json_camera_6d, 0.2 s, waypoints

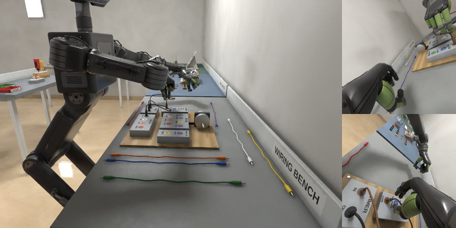R -28 -96 1190, 13 95 27, 32 -30 90, 22, tips 15 28 124, 23 66 126, 6 65 125, -10 40 66, -21 39 59. L 150 -154 1406, 24 96 -11, -42 21 88, 14, tips 17 -27 106, 18 -68 107, 7 -44 74, -10 -41 66, -21 -39 60. Base. Camera 407, 0 -94 -33
{"right": {"position": [-0.028, -0.096, 1.190], "rotation": [-0.937, 0.031, 0.348, 0.324, -0.297, 0.898], "gripper": 0.022, "thumb": [0.015, 0.028, 0.124], "index": [0.023, 0.066, 0.126], "middle": [0.006, 0.065, 0.125], "ring": [-0.010, 0.040, 0.066], "little": [-0.021, 0.039, 0.059]}, "left": {"position": [0.150, -0.154, 1.406], "rotation": [-0.874, 0.168, -0.456, -0.420, 0.210, 0.883], "gripper": 0.014, "thumb": [0.017, -0.027, 0.106], "index": [0.018, -0.068, 0.107], "middle": [0.007, -0.044, 0.074], "ring": [-0.010, -0.041, 0.066], "little": [-0.021, -0.039, 0.060]}, "base": [0.000, 0.000, 0.000]}

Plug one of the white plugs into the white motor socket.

{"right": {"position": [-0.031, -0.137, 1.170], "rotation": [-0.937, 0.031, 0.347, 0.323, -0.295, 0.899], "gripper": 0.023, "thumb": [0.015, 0.027, 0.125], "index": [0.023, 0.066, 0.126], "middle": [0.006, 0.065, 0.125], "ring": [-0.010, 0.040, 0.066], "little": [-0.021, 0.039, 0.059]}, "left": {"position": [0.150, -0.154, 1.406], "rotation": [-0.874, 0.168, -0.456, -0.420, 0.210, 0.883], "gripper": 0.014, "thumb": [0.017, -0.026, 0.107], "index": [0.018, -0.068, 0.107], "middle": [0.007, -0.044, 0.074], "ring": [-0.010, -0.041, 0.067], "little": [-0.021, -0.039, 0.060]}, "base": [0.000, 0.000, 0.000]}
